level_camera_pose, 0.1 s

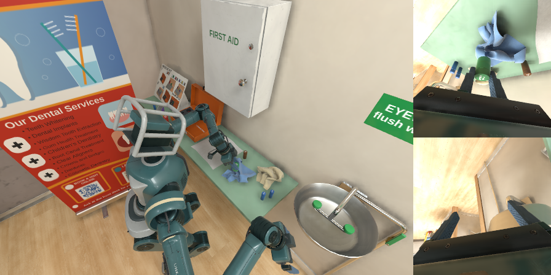R 264 754 208, 57 82 -3, 7 -1 100, 110. L 129 810 633, 50 86 -8, 16 0 99, 31. Base. Camera 935, -3 69 73, 100 4 0
R566689302557582497507499600110 L532702408550586492516500599031 B500500500

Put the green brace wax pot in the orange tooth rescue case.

L528702420550587496509499600026
